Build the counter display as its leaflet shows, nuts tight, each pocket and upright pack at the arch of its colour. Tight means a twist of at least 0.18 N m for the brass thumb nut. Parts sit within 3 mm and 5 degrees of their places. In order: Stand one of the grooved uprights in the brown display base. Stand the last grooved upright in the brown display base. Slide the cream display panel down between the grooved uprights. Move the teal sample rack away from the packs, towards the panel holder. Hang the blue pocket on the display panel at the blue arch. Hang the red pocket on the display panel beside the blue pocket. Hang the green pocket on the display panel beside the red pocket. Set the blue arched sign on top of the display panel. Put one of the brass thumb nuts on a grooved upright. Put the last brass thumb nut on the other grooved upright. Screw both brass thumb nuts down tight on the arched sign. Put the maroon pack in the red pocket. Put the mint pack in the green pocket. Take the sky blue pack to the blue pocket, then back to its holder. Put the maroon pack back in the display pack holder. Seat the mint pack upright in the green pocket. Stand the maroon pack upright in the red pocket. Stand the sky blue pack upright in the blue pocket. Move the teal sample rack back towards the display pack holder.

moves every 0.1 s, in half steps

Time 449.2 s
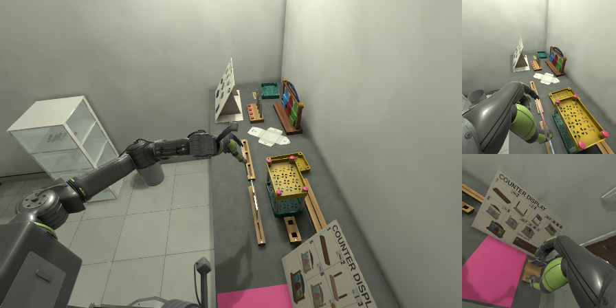C544 R501664269499600499600501495039t515520624i523574625m507574625r490540566l479539559e446617199 L501651402557582508512501401047t515496624i515413625m506455564r490458557l478458552e411642397

hold
B501501500
B504505500
B508511500
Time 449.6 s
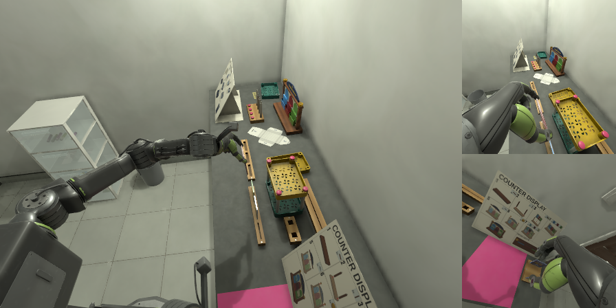C544 R501664269499600500600501495039t515520624i523574625m507574625r490540566l479539559e446617200 L502651402557582508512501401047t515496624i515413625m506455564r490458557l478458552e412642398

B512518499
B516524499
B521529499
B524533500
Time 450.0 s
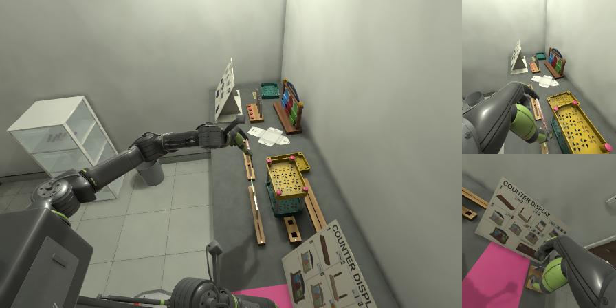C544 R507664280499600500600501494039t515520624i523574625m507574625r490540566l479539559e452618211 L508651413557582508512501401047t515496624i515413625m506455564r490458557l478458552e418642408

B527538499
B530542499
B534547499
B536550499
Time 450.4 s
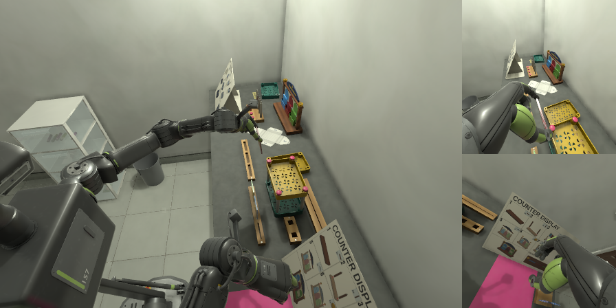C544 R518664299499600500600501494039t515520624i523574625m507574625r490540566l479539559e463618230 L519651432557582508512501401047t515496624i515413625m506455564r490458557l478458552e429642428

L499500504 B537552498
B538554498
B540556499
B542558499
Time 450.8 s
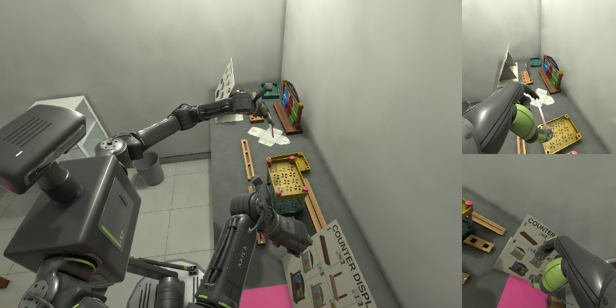C544 R532664324499600499600501494039t515520624i523574625m507574625r490540566l479539559e476617255 L534651457557582507511501401047t515496624i515413625m506455564r490458557l478458552e444642453

B542558498
B541558498
B540557499
B540556499
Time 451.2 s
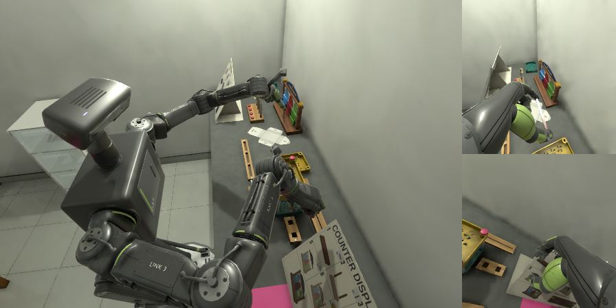C544 R548664351499600499600501493039t515520624i523574625m507574625r490540566l479539559e492617282 L550651484557582507511501401047t515496624i515413625m506455564r490458557l478458552e460642480

B539553498
B536551498
B534548499
B532545499
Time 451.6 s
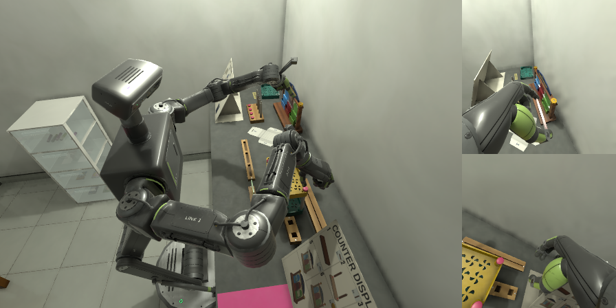C544 R562664374499600499600501493039t515520624i523574625m507574625r490540566l479539559e505617306 L565651507557582507510501401047t515496624i515413625m506455564r490458557l478458552e474642504

B529541499
B526537499
B523531499
B519526499
